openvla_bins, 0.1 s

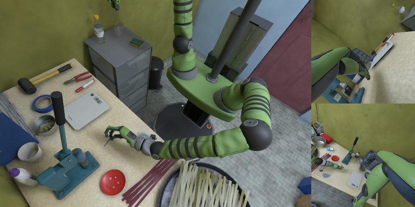R -75 -341 553, -10 56 82, -68 56 -47, 118, tips 15 -28 141, 23 110 144, 6 110 144. L -216 173 839, -81 30 51, 48 84 27, 8, tips 22 -36 146, 24 -51 144, 6 -66 144. Camera 1769, 10 -56 -82

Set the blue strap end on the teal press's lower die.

128 128 128 128 128 128 255 128 128 128 128 128 128 128 128 128 118 136 122 128 127 127 0 128 128 128 128 128 128 128 128 128
